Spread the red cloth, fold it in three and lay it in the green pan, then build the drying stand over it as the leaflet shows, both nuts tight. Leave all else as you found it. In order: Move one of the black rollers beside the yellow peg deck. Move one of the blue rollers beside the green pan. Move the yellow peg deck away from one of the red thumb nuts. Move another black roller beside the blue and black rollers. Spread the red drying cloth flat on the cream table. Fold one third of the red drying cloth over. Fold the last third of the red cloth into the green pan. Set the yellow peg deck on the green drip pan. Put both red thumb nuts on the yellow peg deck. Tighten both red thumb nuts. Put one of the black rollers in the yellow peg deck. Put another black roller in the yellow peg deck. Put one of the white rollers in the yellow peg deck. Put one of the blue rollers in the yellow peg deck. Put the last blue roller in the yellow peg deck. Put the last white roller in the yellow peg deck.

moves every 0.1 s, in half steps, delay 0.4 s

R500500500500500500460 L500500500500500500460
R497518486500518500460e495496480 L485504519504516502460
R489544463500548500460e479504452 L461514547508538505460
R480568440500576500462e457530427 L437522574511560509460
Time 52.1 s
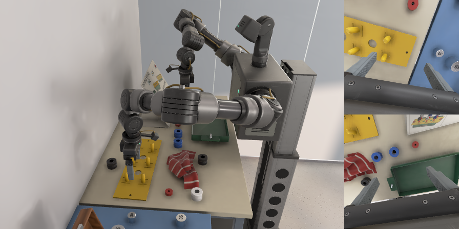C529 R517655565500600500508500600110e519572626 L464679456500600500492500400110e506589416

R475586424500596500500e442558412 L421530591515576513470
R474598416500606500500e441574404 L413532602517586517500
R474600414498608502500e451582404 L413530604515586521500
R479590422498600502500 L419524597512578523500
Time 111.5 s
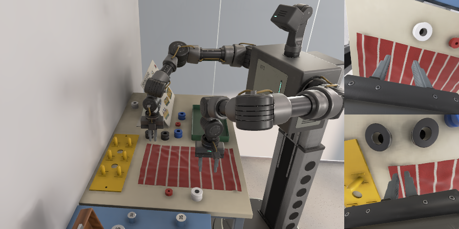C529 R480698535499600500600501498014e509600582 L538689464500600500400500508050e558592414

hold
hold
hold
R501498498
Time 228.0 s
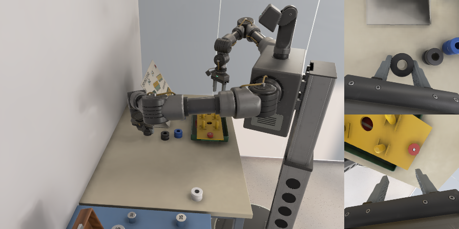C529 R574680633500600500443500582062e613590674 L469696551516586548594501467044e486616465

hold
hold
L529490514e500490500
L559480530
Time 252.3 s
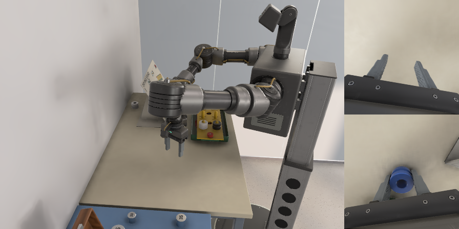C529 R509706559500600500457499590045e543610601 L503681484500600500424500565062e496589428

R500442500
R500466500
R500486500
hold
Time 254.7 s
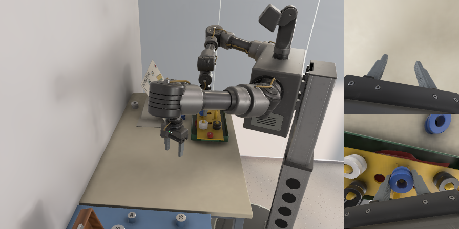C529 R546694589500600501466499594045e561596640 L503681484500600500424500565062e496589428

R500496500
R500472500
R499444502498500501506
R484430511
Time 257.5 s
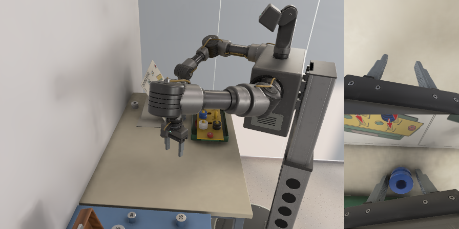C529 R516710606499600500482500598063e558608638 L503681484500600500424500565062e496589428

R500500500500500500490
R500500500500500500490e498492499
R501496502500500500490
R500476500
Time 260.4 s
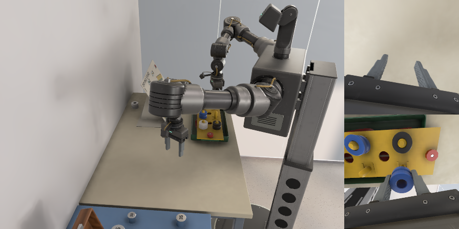C529 R566684615500600500491500600044e590590664 L504680484500600500424500565062e496589428

R502530499
R500510500
hold
R500494500
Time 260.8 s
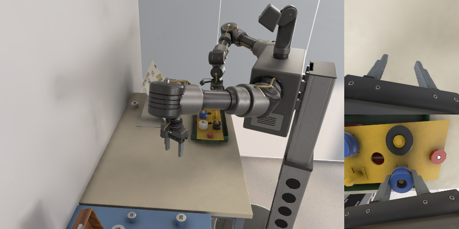C529 R566695615500600501492499600044e587599664 L503681484500600500424500565062e496589428

R500474500
R500450500
R500430500e514438498
R502424499e517432495
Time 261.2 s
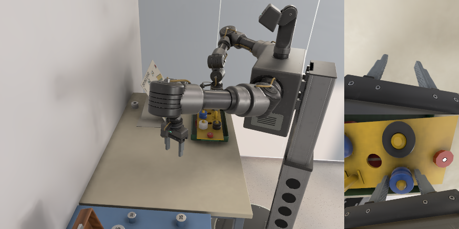C529 R566697615500600501492499600057e587600664 L503681484500600500424500565062e496589428

R502428499500500500500e522438498
R502442499
R500466500
hold
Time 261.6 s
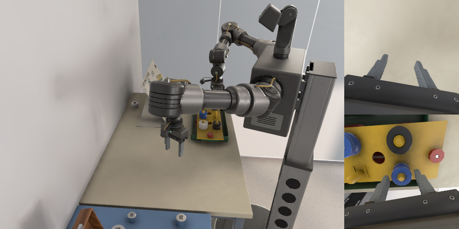C529 R566684615500600501492499600057e590589664 L503681484500600500424500565062e496589428

R498500501
hold
hold
hold
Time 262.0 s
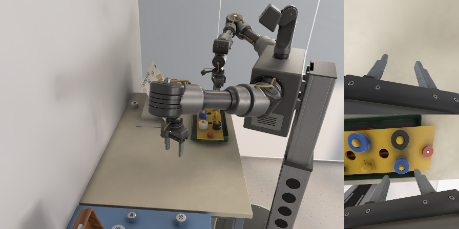C529 R567676615499600501492499600057e592583664 L503681484500600500424500565062e496589428

R502496499 L500496500
R500484500e500482500 L500484500e500484500
R500466500e500466500 L500466500e498466501
R500452500e500452500 L500452500e500454500
R502446499e504448501 L502446499e502450499
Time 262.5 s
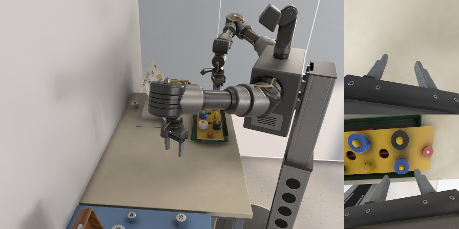C529 R566676615500600500492500600057e593583664 L503680484500600500424500565062e496589428

R502446499e504450499 L502446499e502450499
R500452500e502454499 L500452500e500454500
R500458500e500456500 L500458500e500458500
R498462501e498460501 L498464501e499460502
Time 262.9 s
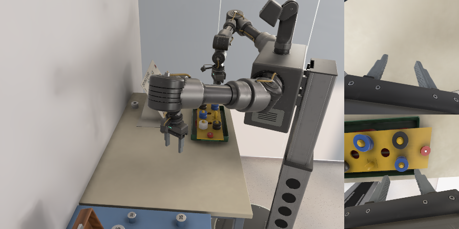C529 R566668615500600500492500600057e593573664 L503673484500600500424500565062e496580428

R500474500e494472502 L500476500e497470503
Re496488501 L500490500
hold
hold
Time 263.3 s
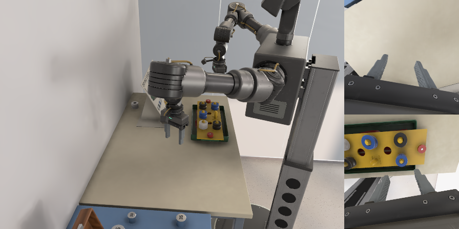C529 R566658615500600500492500600057e593564664 L503663484500600500424500565062e497570428

hold
hold
B500500502
B501500508
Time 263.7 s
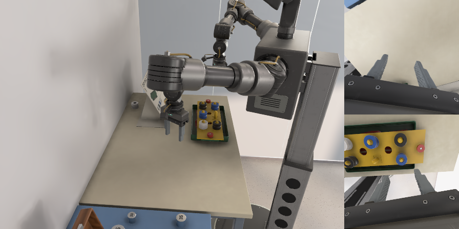C529 R566656615500600500492500600057e593563664 L503661484500600500424500565062e496569428

B503500518
B505500530
R495500497 L499500496 B507500541
B508500550
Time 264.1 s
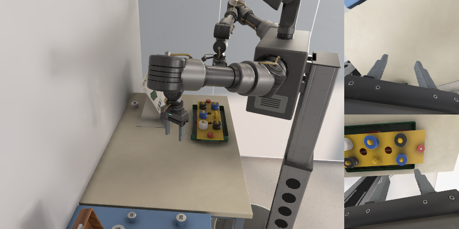C529 R566656615500600500491500600057e591563664 L504661483500600500423500564062e497569427

B509501559
L502500498 B510501567
B512501571
B513501576
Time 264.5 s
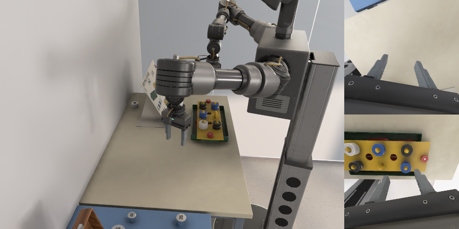C529 R552656609500600500480500598057e573563660 L506661471500600500417500556062e505569414

B513501581
R498500498 B513501583
L500500496 B513501581
R502498498 B513501579
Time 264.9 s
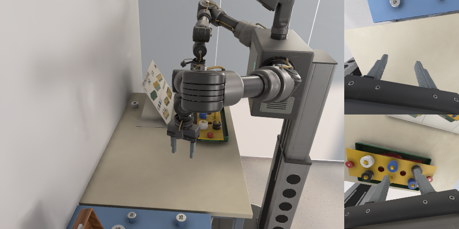C529 R531656593500600500461500592057e540563648 L514660449500600500407500537062e524569394

B512501577
B511501574
B511501567
B510501559
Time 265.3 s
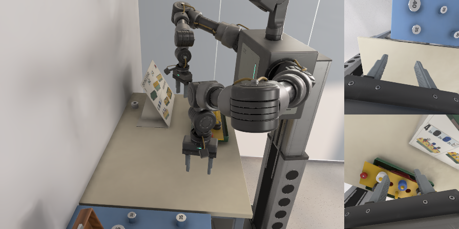C529 R508656567500600500437500578057e506563625 L530661423500600500401500511062e552569375

L499500502 B508501551
R501500503 B507501543
B505500532
B503500521
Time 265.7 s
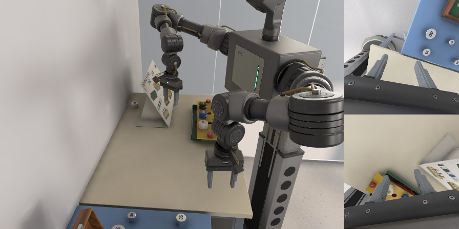C529 R497656548500600500425500566057e483563601 L544661410500600500400500494062e578569365

B501500509
R501500506 L498498503
hold
hold
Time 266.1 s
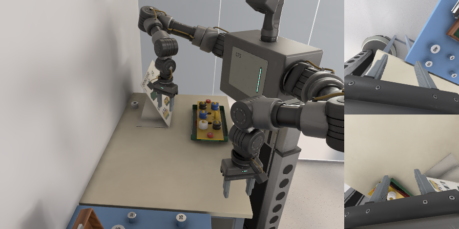C529 R493656536500600500419499558057e473563588 L553661403500600500401500484062e591569362

hold
hold
R470514502500494500500
R436532506497486501500
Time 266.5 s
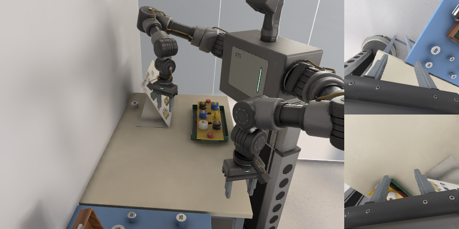C529 R493656536499600500418500558057e473563588 L553660403500600500401500484062e591569362

R408546509497480501500
R395552510497476501500
R389556508497476501500e496538517
R392554508498476503500e495532504
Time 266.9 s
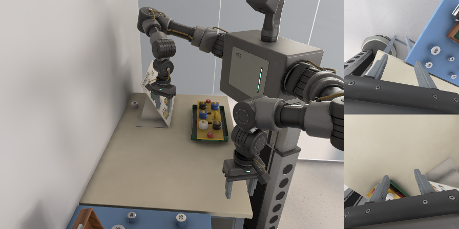C529 R487659536500600499416500554057e472566591 L553661403500600500401500484062e591569362

R390554507498476503500e493532493
R391554509498476503500e492536487
R394554523498476503500e493532488
R405550543498476503500e497528498
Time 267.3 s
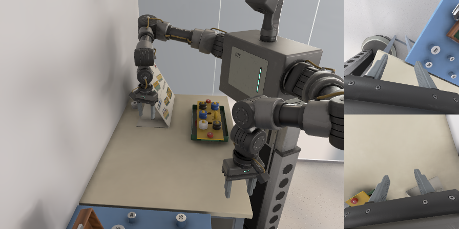C529 R465671538500600498408501539057e471575594 L553660403500600500401500484062e591569362

R433538566498482503500e505518525
R464524587498490503500e514514555
R490512599499494502500e524520580
R501504604
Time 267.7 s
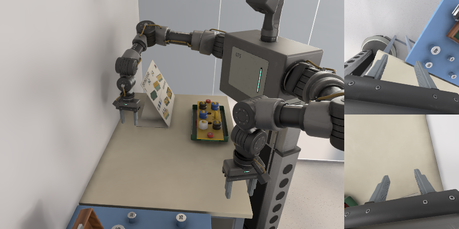C529 R443682543500600496403501523057e470582592 L553661403500600500401500484062e591569362

R507506605500498500500
R508504604
R509504602500498500500
R509502602e542514571
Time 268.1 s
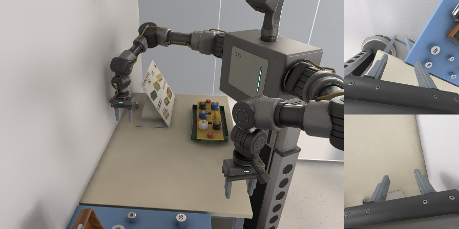C529 R439685562499600495401500517057e474585606 L553661403500600500401500484062e591569362

R508504604e543516566
R508506604e540506555
R507506598
R508504594502502501500
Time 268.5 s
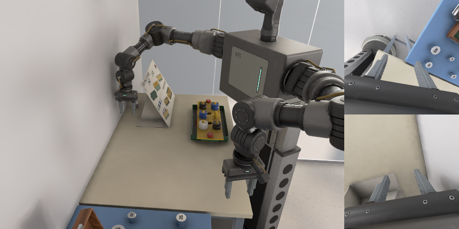C529 R440686584499600495401500516057e482587621 L553661403500600500401500484062e591569362

R508504589502504501500
R509506585500506500500
R509508585500506500500
R507508584500506500500
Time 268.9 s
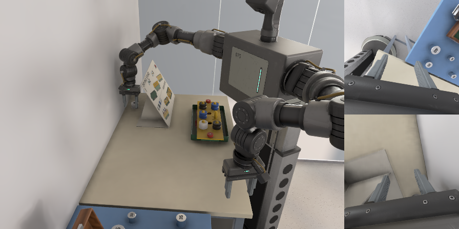C529 R442687605499600495401500516057e491588632 L553661403500600500401500484062e591569362

R507508584500506500500
R507506584502508501500
R509506578502506501500
R508506568500506500500
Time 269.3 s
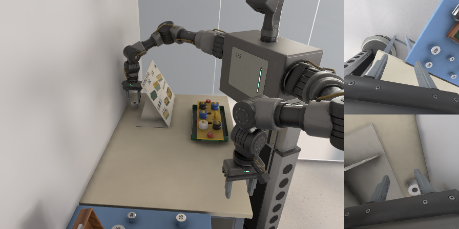C529 R444689625499600495402500521057e497590639 L553661403500600500401500484062e591569362

R504504541
hold
hold
hold
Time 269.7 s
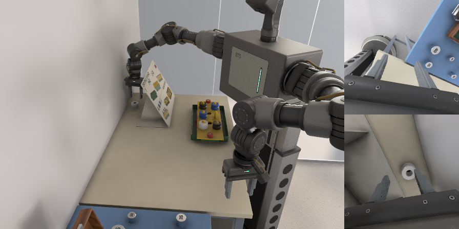C529 R445690639499600495403500525057e500591642 L553661403500600500401500484062e591569362

hold
hold
R497510501500530500500
R496520502500560500500
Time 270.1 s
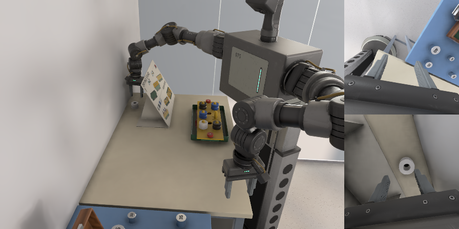C529 R445690641499600495403500525057e501591642 L553661403500600500401500484062e591569362

R493526503500572500500
R494528501500572500500
R493528500500572500500
R493530500500574500500
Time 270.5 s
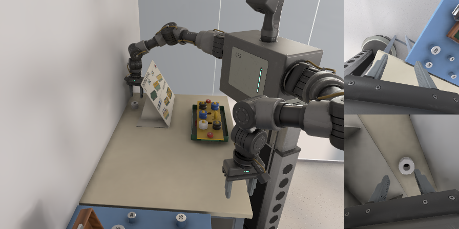C529 R445692641498600495411500545057e500593642 L553661403500600500401500484062e591569362

R490536501500564500500
R493544500500550500500
R493546500502532501500
R494544498501518503460
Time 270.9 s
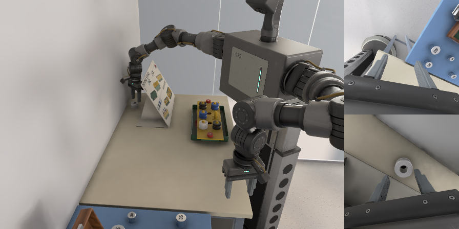C529 R443700641496600497451500587057e499596640 L553661403500600500401500484062e591569362

R497526498499506502460
R500508500500500500460
R500500500500498500460
R502496501500498500490
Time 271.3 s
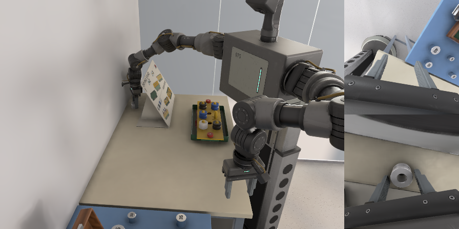C529 R441708641495600499470500595057e496602636 L553661403500600500401500484062e591569362

R504478501500496500490
R506458502500490500490
R509448501500470500500
R510452499500452500500
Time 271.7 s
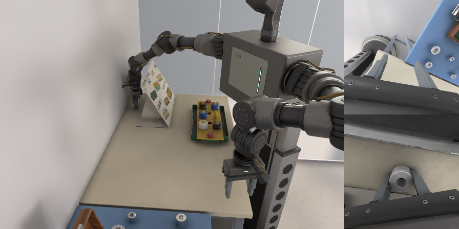C529 R442709641495600498470500595045e495602636 L553661403500600500401500484062e591569362

R508460498500438500500e508474513
R507468500500434500500e506476509
R506472499501432498500
R506474499501430498500
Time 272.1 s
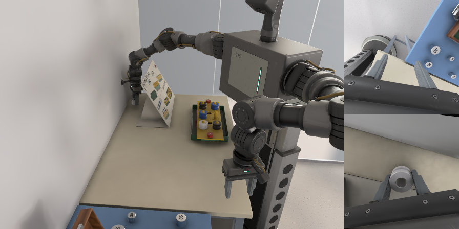C529 R443699641495600497446500584045e499597640 L553661403500600500401500484062e591569362

R505474496500430500500
R507476497500436500500
R506484499500458500500
hold
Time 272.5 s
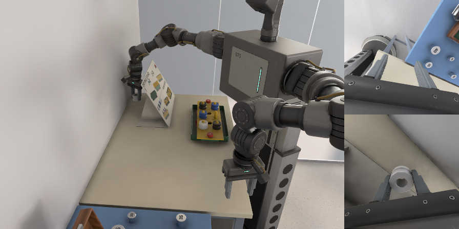C529 R444693641497600496412500548045e500593641 L553661403500600500401500484062e591569362

hold
hold
R497496469500498500500
R493494438500496500500
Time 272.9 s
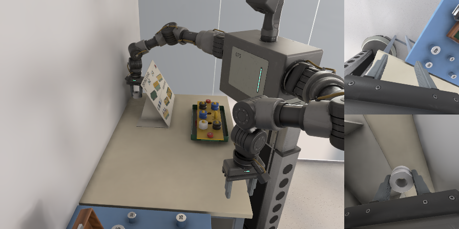C529 R445690641498600495403500525045e501592642 L553661403500600500401500484062e591569362

R492490418500494500500
R492490411500494500500
R491490408500492500500
R492492411498492499500
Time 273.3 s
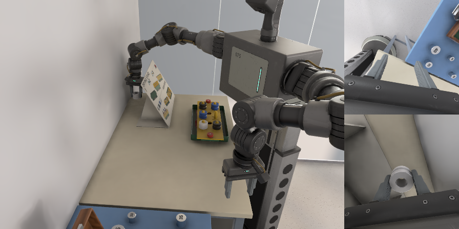C529 R444690633499600495403500523045e500591641 L553660403500600500401500484062e591569362

R493494409498494499500
R493494409500496500500
R493492405500496500500
R493492402
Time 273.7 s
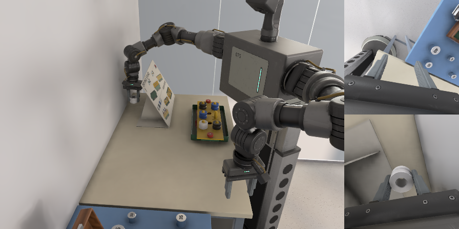C529 R443688616499600495402500519045e495591637 L553661403500600500401500484062e591569362

R492494396
R492496396
R492498396
R492496396e459496435
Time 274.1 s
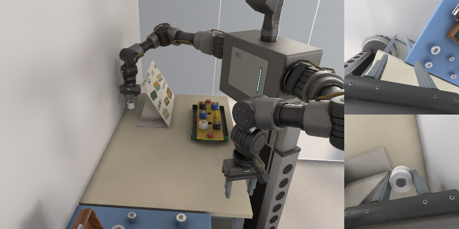C529 R441687594499600495401500516045e488591629 L553661403500600500401500484062e591569362

R492496396500502500500
R493496395
R499496396500502500500
R507494399499502502500
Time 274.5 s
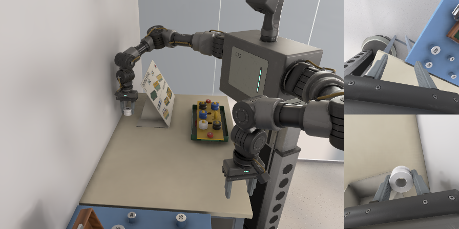C529 R440686575499600495401500516045e480591617 L553661403500600500401500484062e591569362

R529492402499504502500
R552488410498506499500e483498453
R580486426498506499500e489492469
R599482441500506500500
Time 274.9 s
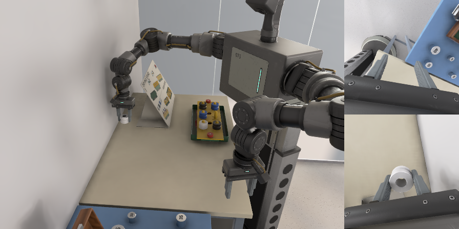C529 R439685553499600495402500518045e473592602 L553661403500600500401500484062e591569362

R612482454500506500500
R613482459499508497500e494494477 Le502500501
R615482461499508497500e490478460 Le503500499
R615482461501506498500e489476445
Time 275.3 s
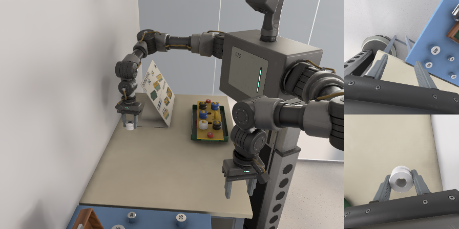C529 R455683536498600495403499522045e470591594 L553661403500600500401500484062e591569362

R615482461501506498500e489476426
R615482461501508498500e490470410
R617482460498508499500e495466391
R614484462498508499500
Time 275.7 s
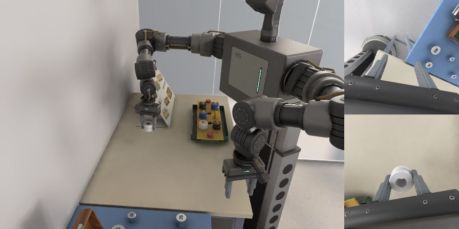C529 R479679528498600495404499527045e469588586 L553660403500600500401500484062e591569362

R596484467e511468382
R574488475501504498500e514464399
R542494487e511480440
R515498495
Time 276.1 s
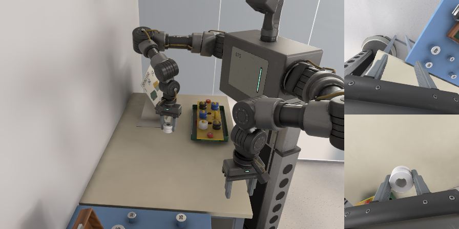C529 R502676520497600494406499533045e467582565 L553661403500600500401500484062e591569362

hold
R498500503
hold
hold
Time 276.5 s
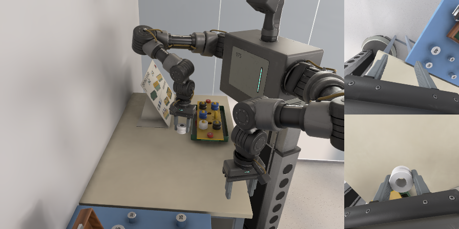C529 R513674516498600495406500534045e470577551 L553661403500600500401500484062e591568362

hold
R501498498
hold
hold
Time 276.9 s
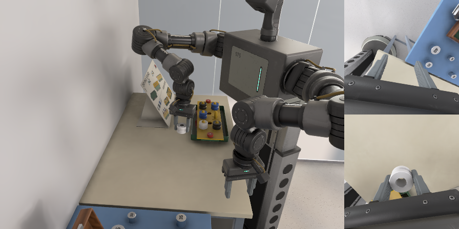C529 R513674517498600495406500534045e469578551 L553661403500600500401500484062e591569362

R500500500
hold
B500500498
B499500491
